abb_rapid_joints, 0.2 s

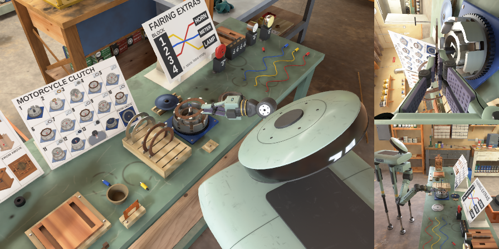R joints 87 49 -50 120 99 -74 -116, 695 -139 934, 71 65 -29, -21 -19 -96, 3. Torso joints 548. Base. Camera -126 379 1837, 62 -32 -72, -47 -88 -1
MoveAbsJ [86.8,48.7,-49.8,119.9,98.9,-73.8,-115.5], vmax, fine, tool0;
g_MoveTo 2.7;
Set_torso [547.9];
Set_base [0.0,0.0,0.0];

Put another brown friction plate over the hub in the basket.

MoveAbsJ [87.1,47.5,-50.3,120.1,98.3,-74.0,-116.3], vmax, fine, tool0;
g_MoveTo 0.0;
